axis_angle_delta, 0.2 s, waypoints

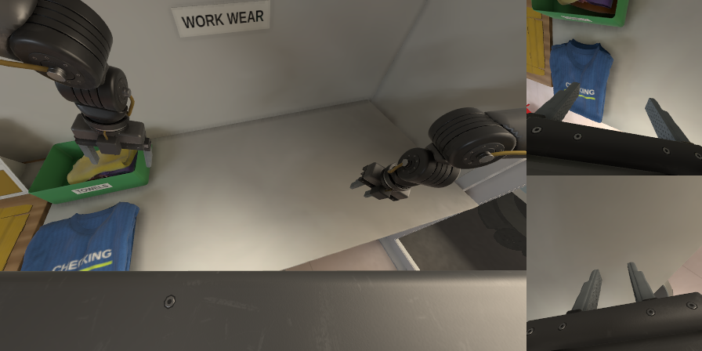R 396 -312 180, 29 11 -95, -47 -85 -24, 41. L 406 360 317, -3 38 -92, 20 -90 -38, 100. Base. Head 0 56. Camera 121 0 668, 56 0 -83, 0 -100 0

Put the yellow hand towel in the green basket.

done
